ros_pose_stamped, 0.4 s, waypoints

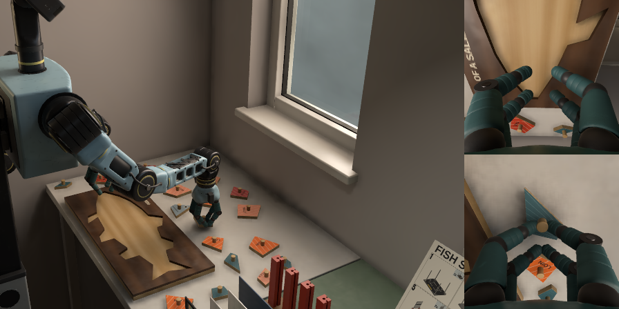R 518 -68 859, 0 0 -100, 99 -17 0, 8, tips 19 -11 131, 19 13 131, -19 6 130, -19 -6 130. L 288 220 904, 0 0 -100, -100 0 0, 23, tips 19 20 131, 19 -20 131, -19 -20 131, -19 19 131. Base. Camera -289 -1410 1872, 50 74 -44, 84 -54 3
right_pose: {position: {x: 0.5181, y: -0.0677, z: 0.8590}, orientation: {x: 0.765, y: 0.644, z: -0.001, w: 0.001}}
right_gripper: {position: 0.0081}
right_thumb: {thumb_x: 0.0188, thumb_y: -0.0113, thumb_z: 0.1310}
right_index: {index_x: 0.0186, index_y: 0.0130, index_z: 0.1311}
right_middle: {middle_x: -0.0186, middle_y: 0.0065, middle_z: 0.1302}
right_ring: {ring_x: -0.0186, ring_y: -0.0063, ring_z: 0.1301}
left_pose: {position: {x: 0.2884, y: 0.2202, z: 0.9042}, orientation: {x: 0.708, y: -0.706, z: 0.001, w: 0.000}}
left_gripper: {position: 0.0232}
left_thumb: {thumb_x: 0.0186, thumb_y: 0.0198, thumb_z: 0.1311}
left_index: {index_x: 0.0186, index_y: -0.0197, index_z: 0.1311}
left_middle: {middle_x: -0.0186, middle_y: -0.0197, middle_z: 0.1311}
left_ring: {ring_x: -0.0186, ring_y: 0.0195, ring_z: 0.1310}
base: {forward: 0.0000, left: 0.0000, turn_left: 0.000}

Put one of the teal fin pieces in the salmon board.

right_pose: {position: {x: 0.4905, y: -0.0892, z: 0.8962}, orientation: {x: 0.670, y: 0.743, z: 0.000, w: 0.001}}
right_gripper: {position: 0.0000}
right_thumb: {thumb_x: 0.0188, thumb_y: -0.0043, thumb_z: 0.1279}
right_index: {index_x: 0.0186, index_y: 0.0017, index_z: 0.1269}
right_middle: {middle_x: -0.0186, middle_y: -0.0016, middle_z: 0.1261}
right_ring: {ring_x: -0.0186, ring_y: 0.0017, ring_z: 0.1261}
left_pose: {position: {x: 0.2887, y: 0.2211, z: 0.9037}, orientation: {x: 0.708, y: -0.706, z: 0.001, w: -0.001}}
left_gripper: {position: 0.0227}
left_thumb: {thumb_x: 0.0186, thumb_y: 0.0192, thumb_z: 0.1311}
left_index: {index_x: 0.0186, index_y: -0.0193, index_z: 0.1313}
left_middle: {middle_x: -0.0186, middle_y: -0.0193, middle_z: 0.1313}
left_ring: {ring_x: -0.0186, ring_y: 0.0192, ring_z: 0.1313}
